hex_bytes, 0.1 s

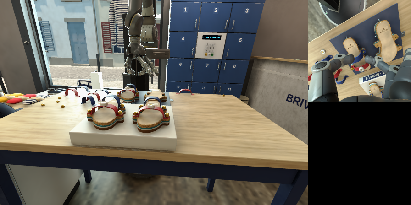R -100 148 845, 3 100 -2, 84 -4 -53, 27, tips 0 -26 158, 30 125 157, 0 24 161, -30 125 157. Base. Camera 284, 1 36 93, 100 -3 0

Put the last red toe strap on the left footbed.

8BA8EF8338117FF90AD30800800800800800800800800800800800800800800800
